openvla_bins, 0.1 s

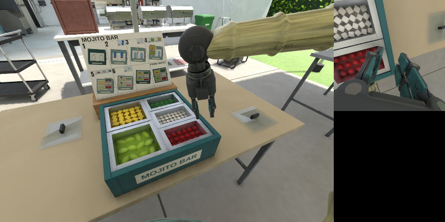R 134 -3 495, 27 68 68, 96 -14 -24, 36. Base. Head -8 39. Camera 482, 0 -78 -63

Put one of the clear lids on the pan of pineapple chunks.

145 125 136 132 137 139 82 128 128 128 128 128
